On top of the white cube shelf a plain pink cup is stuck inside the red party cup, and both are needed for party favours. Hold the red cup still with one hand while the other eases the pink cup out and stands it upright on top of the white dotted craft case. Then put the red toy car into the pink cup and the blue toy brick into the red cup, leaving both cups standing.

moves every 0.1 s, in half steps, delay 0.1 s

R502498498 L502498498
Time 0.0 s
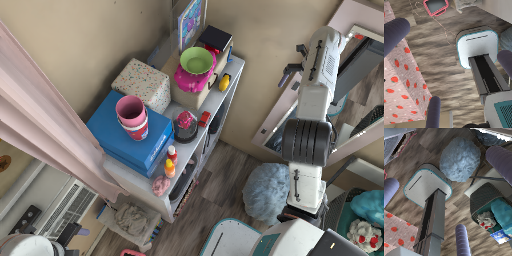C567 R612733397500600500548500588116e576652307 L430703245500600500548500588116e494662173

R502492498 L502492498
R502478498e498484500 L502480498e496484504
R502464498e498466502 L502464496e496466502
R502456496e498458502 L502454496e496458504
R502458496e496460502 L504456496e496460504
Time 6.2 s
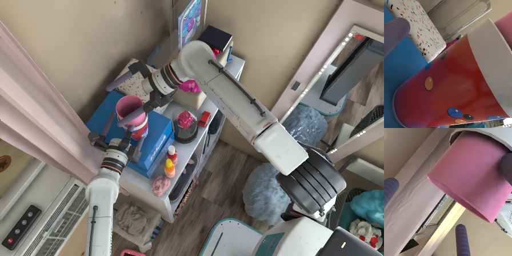C567 R457678340419550469547586518116e569641281 L461706349524511597542409500116e462698190

R502498498500500500460
R502498498500500500460
hold
R504498498500500500470
hold
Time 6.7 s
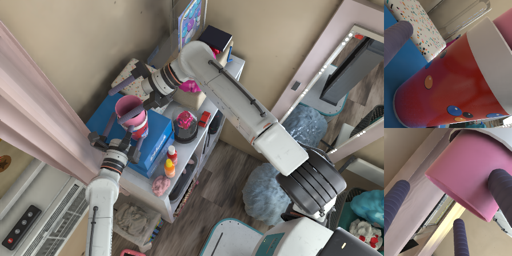C567 R457678340419550469547586518090e569641281 L461706349524511597542409500108e462698190

hold
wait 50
R504492498
R504488498 L502500500
R504482498 L502502500
R504476498 L502508498
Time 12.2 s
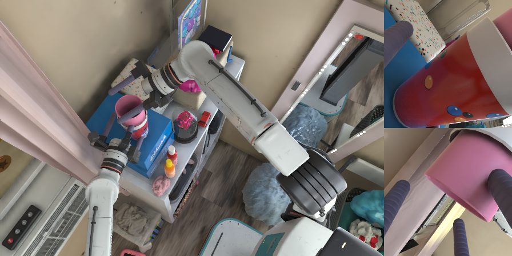C567 R457678340419551469547586519090e569641281 L461705349524510597542409500108e462698190

R504468498
R506466498 L502512500
R506468500
R504470500 L502506500
R504468498e495502510 L502504500
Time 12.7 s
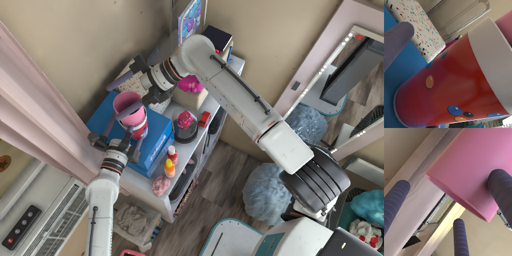C567 R457671340419550469547587519090e571640282 L461705349524510597541409499106e461698190

R504468498e494502508
R504474498e495502512 L504498498
R504476500e495502512
R504480500
R502482500
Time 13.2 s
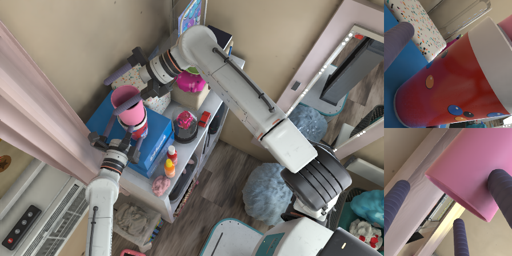C567 R457664340420550469547586518090e571640283 L461706349524511597542409500105e461698190

R502486498
R502490498
hold
R504496498
hold
hold
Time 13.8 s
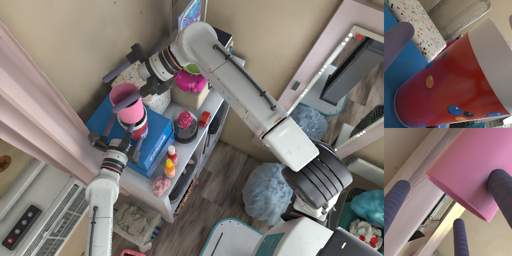C567 R457661340419550469547586518090e572640284 L461706349524511597542409500105e461698190

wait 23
R502498506
R496500536500504500500
R488500569500510502500
R485504585500512502500e465518556
R485510587500512500500e463522556
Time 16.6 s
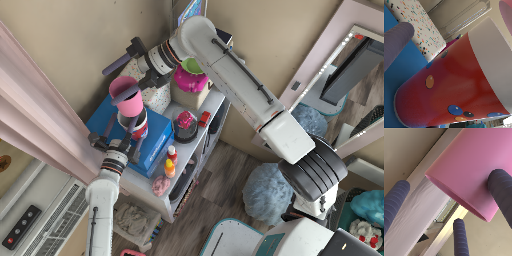C567 R455661347418550471547586517090e570641289 L461706349524511597542409500105e461698190

R486522579500512500500e467524554
R488536573500510502500e471524550
R490550567500508502500e469526548
R490560565500506502500e469528548
R490564565500506500500e469532550 L502496498
